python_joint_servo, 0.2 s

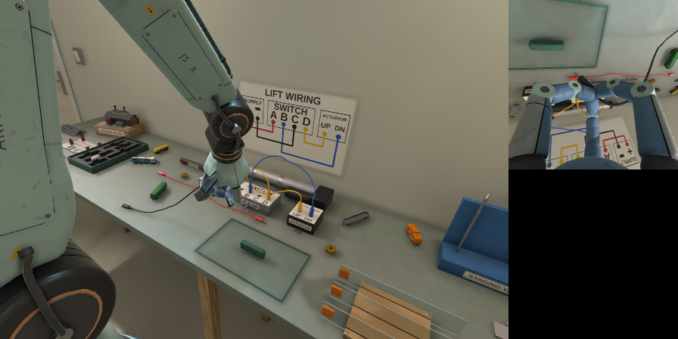R joints 4 -3 137 35 28 -98, 359 40 1022, 28 24 -93, 37 86 34, 0, tips 0 -6 130, 9 4 133, -8 3 133. Torso joints 284. Base. Camera -55 -287 1391, 74 45 -49, 53 -85 2
arm.servo_j([0.069, -0.052, 2.383, 0.609, 0.488, -1.717])
arm.gripper.move(0.000)
arm.move_thumb(0.000, -0.006, 0.130)
arm.move_index(0.009, 0.004, 0.133)
arm.move_middle(-0.008, 0.003, 0.133)
torso.move(0.284)
base.move(0.000, 0.000, 0.000)

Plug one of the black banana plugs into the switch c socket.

arm.servo_j([0.198, 0.054, 2.330, 0.994, 0.556, -2.091])
arm.gripper.move(0.001)
arm.move_thumb(0.000, 0.002, 0.123)
arm.move_index(-0.009, -0.005, 0.118)
arm.move_middle(0.011, -0.007, 0.116)
